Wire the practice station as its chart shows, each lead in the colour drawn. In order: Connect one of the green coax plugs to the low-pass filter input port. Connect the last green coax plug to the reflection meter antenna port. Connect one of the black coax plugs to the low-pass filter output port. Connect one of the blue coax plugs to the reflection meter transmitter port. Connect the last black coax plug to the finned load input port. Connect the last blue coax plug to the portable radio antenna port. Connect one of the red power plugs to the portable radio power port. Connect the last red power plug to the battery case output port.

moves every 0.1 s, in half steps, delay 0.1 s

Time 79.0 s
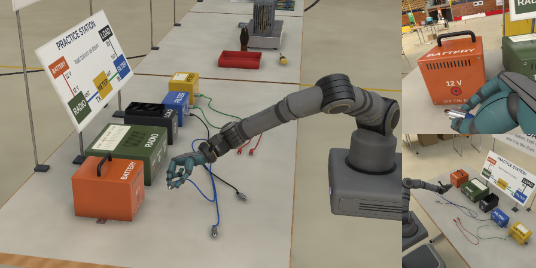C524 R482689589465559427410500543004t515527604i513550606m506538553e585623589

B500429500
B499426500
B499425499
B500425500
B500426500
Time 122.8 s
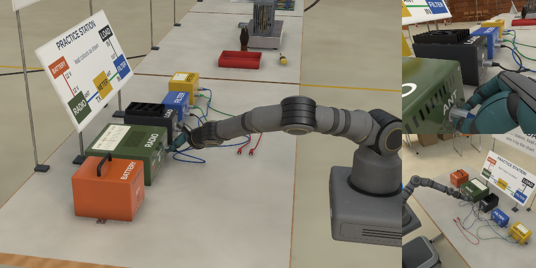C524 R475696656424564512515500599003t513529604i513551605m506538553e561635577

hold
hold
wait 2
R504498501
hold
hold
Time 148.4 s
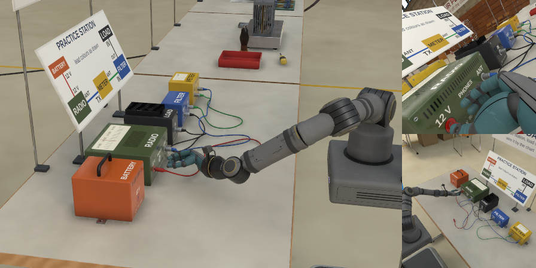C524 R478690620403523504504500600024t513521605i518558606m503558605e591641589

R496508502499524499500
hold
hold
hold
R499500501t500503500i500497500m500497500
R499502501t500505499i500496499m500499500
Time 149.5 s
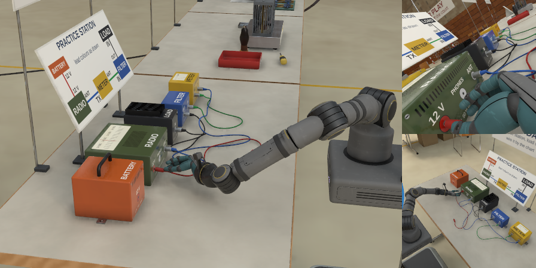C524 R476694620404524517518500598018t513524605i518555606m503555605e584645594

R494514500
R496510502
R497508503
hold
hold
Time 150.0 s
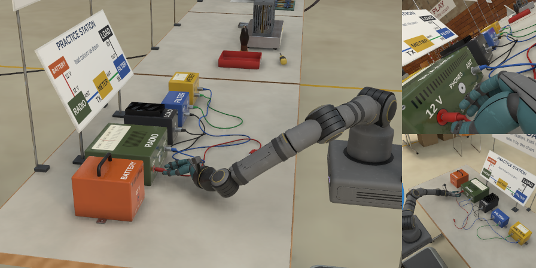C524 R475697620404524516517500599018t513524605i518555606m503555605e583648595

hold
R499500501501500499500t500503500i500496500m500497500
R497500500t500506500i500494500m500495500
Ri500494500m500495500
Rt500505500i500493500m500495500
Rt500505500i500496500m500495500
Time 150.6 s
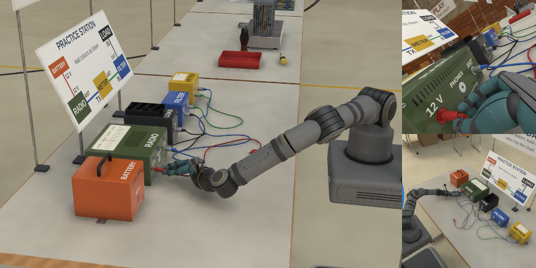C524 R475697620404524517517499599009t513529605i518549606m503550605e582649595

Rt500505500i500499499m500495500
R497496503t500506500m500495500
R495492506t500506500m500494500
R493492507m500494500
R492494506t500501499m500494499
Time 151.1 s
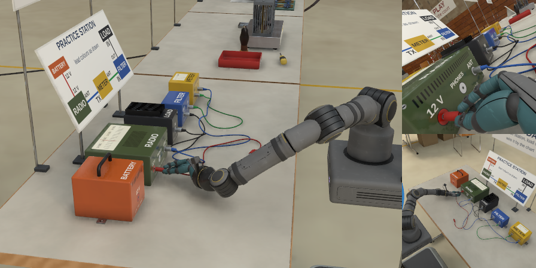C524 R475696620404524517517499599000t512534606i518549606m503543606e582648595

R490498505t501507498i499496499m501498499
R488500505t501511497i499493498m501498498
R486500504
R483500504
R480500504
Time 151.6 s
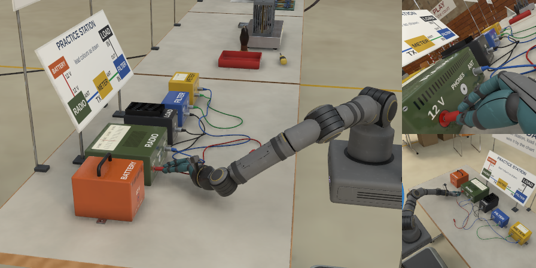C524 R474696620405525517517499599000t512536605i518550606m503542606e582648596

R479500506
hold
R486500507
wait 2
R493500505
R499500504
R504500504
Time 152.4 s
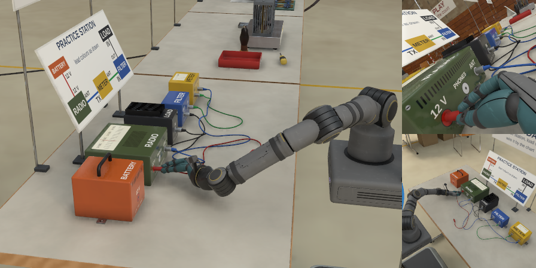C524 R473696620405525517517499599000t512536605i518550606m503542606e581649597

R507500504
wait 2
Rt501511496i499493498m500497499
Rt501513495i499492497m500497498
Rt501514495m500496498
Ri500491497
R504498501t501505498i500497499m500504500
R503496503t500489500i500509500m500512501
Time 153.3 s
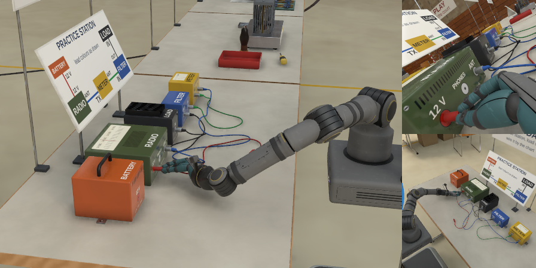C524 R474696621404524516517499599000t513536605i518548606m503540605e582648596

R504494501t500478500i500516500m500522502
R504494501t500476499i500518500m500519501
R508486499t500484499i500511500m500516499
R514476499498502496500m500508499
R531462495498502485500
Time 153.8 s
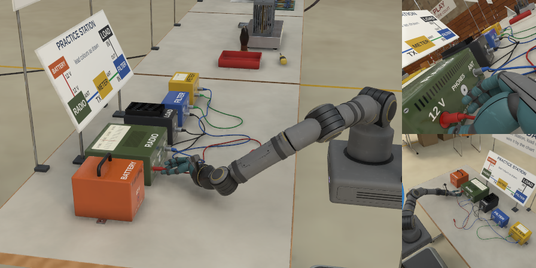C524 R475695621404524517517499599036t513515605i518565606m503562606e583647595

R548456494494502471500m500501500
R562458491492500464500e546404493
R565464490492500461500e547414499
R552474493495500469500e538440499
R537484495496500478500e524458503
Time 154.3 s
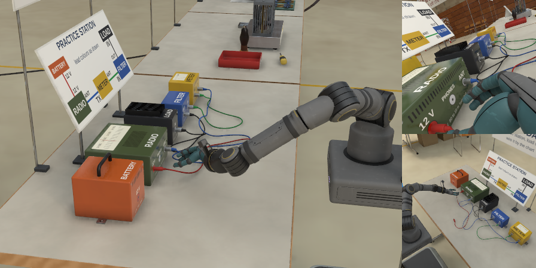C524 R486687619411544515517500599041t513513604i518566606m503566605e591630593

R517492499e511480502
Re504492501
hold
hold
hold
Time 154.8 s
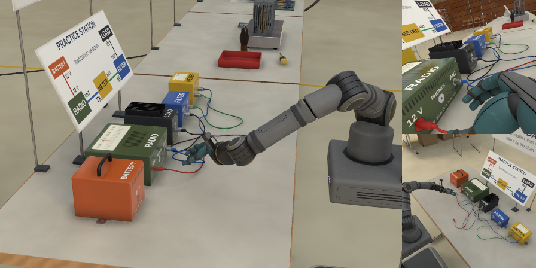C524 R490685618416552515517500599041t513513604i518566606m503566605e594624594

hold
Rt500498501i499503501m500496498
Rt500491501i498511501m501483489
Rt500483500i496518499m501473473
Rt500480498i496519497m501477465
Rm501487472
Rt500491498
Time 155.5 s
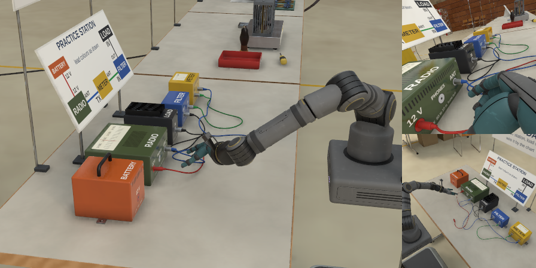C524 R490685618416552515517500599054t513495604i514585605m504538575e594624594

Rm501498494
Rm500500495
hold
hold
hold
hold
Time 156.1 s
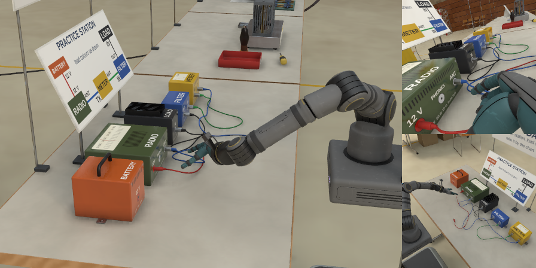C524 R490685618416552515517500599061t513489603i513588604m505537562e594624594

hold
R508500515t500511502i499489502
R515498532500498497500t500516502i499483502
R524498551499488492500t500516501i500484501
R530498566499476483500t500511500i500488500
R534498576497468479500t500510500i500490500
R538498581499464477500t500512500i500488500
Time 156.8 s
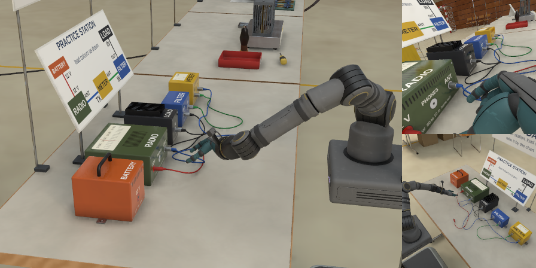C524 R494685625418556509511500599036t513506605i513571605m505537562e597619595

R538500581500462479500t500505500i500495500
R539502585503460479500t500505499i500496499m500500499
R542506588503460479500t500500499i500497500m501500500e521554446
R544504589502460480500t500503500e507606423
R545498585502460486500t500504500m500500501e484616440
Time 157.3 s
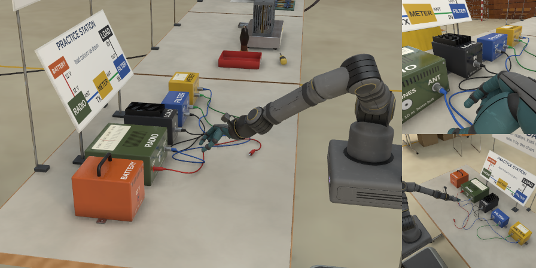C524 R503687643429570486481499598021t513515604i513561605m505537562e603615594

R545496582502456491500e459574483
R553502579501456496500t500501500i500497500e443524522
R563508574501454499500t500505499i501493498m500500499e433496545
R573514565499454501500t499500500i500499500m500500499e432478562
R581518553497454503500t500501500i500502500m500500499e429478574
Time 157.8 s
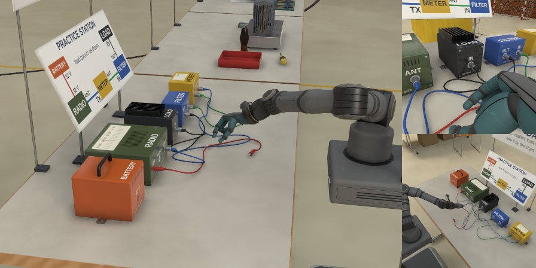C524 R515688661443575467450500587015t513519604i513557605m505537563e594630591

R585522540495456506500m500500501
R587524529491456508500m500500501
R588528521489456509500
R585532516486458509500e432502616
R573540514485460508500e441506627
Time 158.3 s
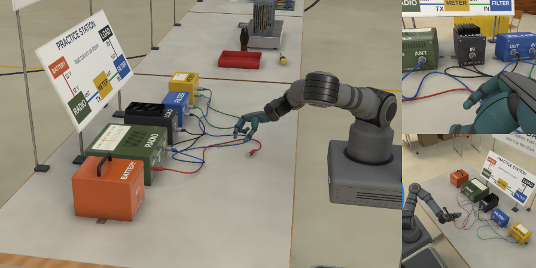C524 R535692669454571446424500565016t513520604i513559605m505537563e578628608

R553548509483464507500e454508625
R520552504489474504500e469520590
R492548501
R480534498
R484520500
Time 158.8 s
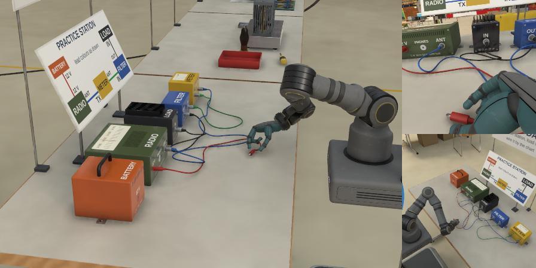C524 R545702670465563431411500545016t513520604i513559605m505537563e569631631

hold
R499504501500500500500
Ri499500500
Rt499501500
hold
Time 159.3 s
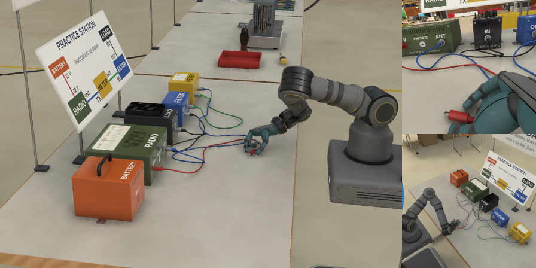C524 R543704670465563430411500545015t514519604i513558605m505537563e568632631

Rt499506499i500495499m500500499
R497502500t500514497i501487497m500500497
Rt501521494i503480494
R497500497t501519494i503482494m500500497
Rt500512496i501489496m500500497
Rt499505499i499495499
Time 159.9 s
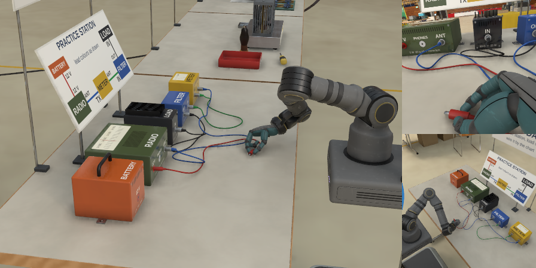C524 R542705670465563431411500545001t514530603i515549603m505537560e568632631

Rt500503499i499497499m500500497
hold
Rt500505499i500494498m500500497
hold
R499498501m500500498
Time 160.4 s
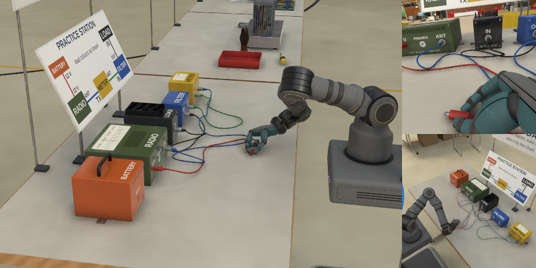C524 R542705670465563431411500545002t514529603i514550604m505537556e568632631

R499488501t501507498i501493498m500501498
R499474501500502500500t501506499i501494499
R492456501500512500500t501507498
R482448503500524500500
R466448505500534500500t501508498i501492498
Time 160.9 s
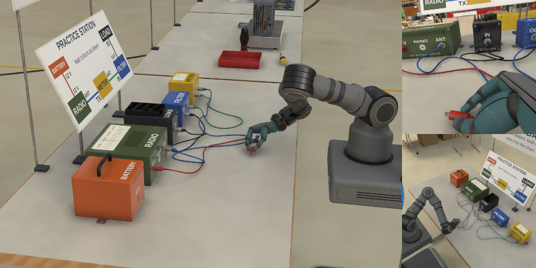C524 R542701670464563431412500547002t514529604i513550605m505538553e570629629

R454456507500540500500
R442466508499542501500
R437474508499540501500t501509497i502490496
R435480510500540500500t501511496i502488495
R440484511501538499500t501513495i502486494
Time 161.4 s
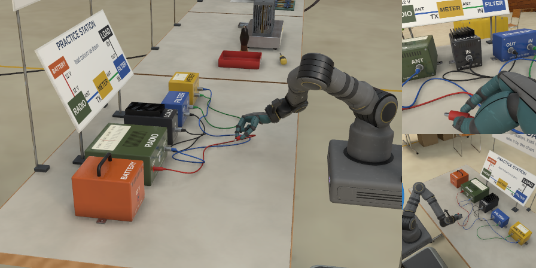C524 R531691672445563444429500570001t514530604i513549605m505538553e579619618

R451486507501530501500t502516494i503485494
R466492505501520501500t502518493i503483493
Rt502515494i503485494
R493498502500504500500t501508498i500491497
Rt501507498i501492497
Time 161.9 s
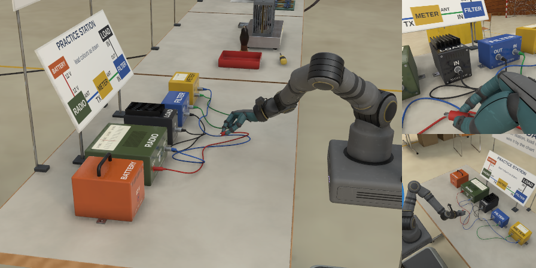C524 R521689674435563457445500583000t514530604i514549605m505538553e584617611

hold
Ri500492497
hold
B500505500
B500514500
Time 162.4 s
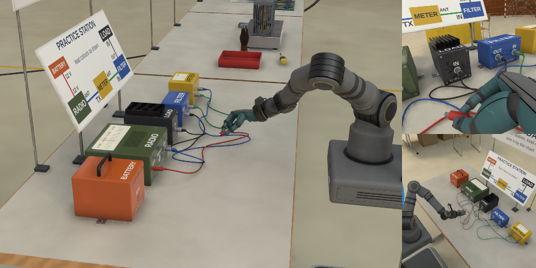C524 R520689674435563457445500584001t514529604i513549605m505538553e584617611

B500525500
B500535500
B500545500
B500553500
B499559500
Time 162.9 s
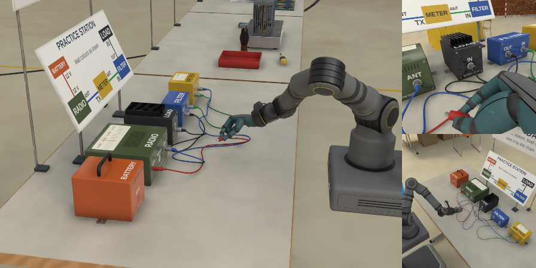C524 R518689661435563457445500584001t514529604i513549605m505538553e581617598

B499564500
B500569500
B500572500
B500572500
R500500500 B499571500
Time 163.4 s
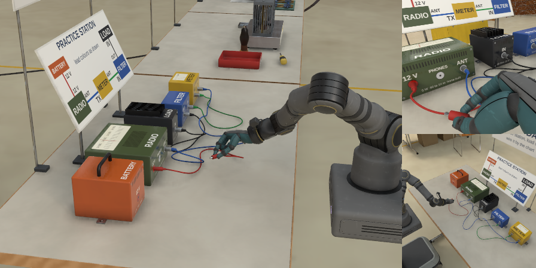C524 R512689627435563457445500584001t514529604i513549605m505538553e575617565

B500569500
B500565500
B500559500
B499552500
B500544500
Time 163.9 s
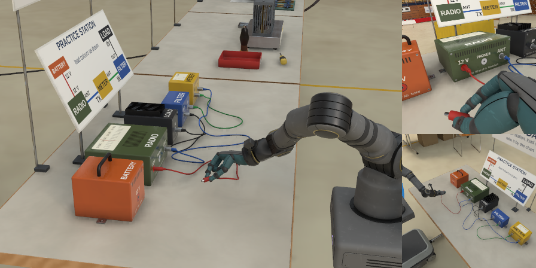C524 R506689593435563458445500584001t514529604i513549605m505538553e569617530

B500535500
B500526500
B500515500
hold
hold
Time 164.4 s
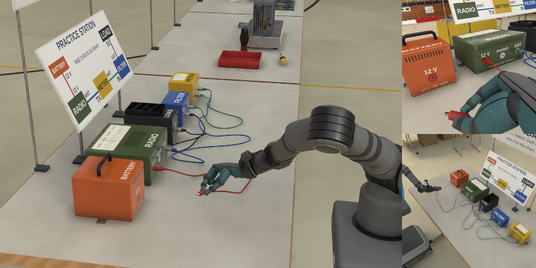C524 R503689576435563458445500584001t514529604i513549605m505538553e566617514

hold
hold
R494486500
R487470502500502500500
R475444502500514500500
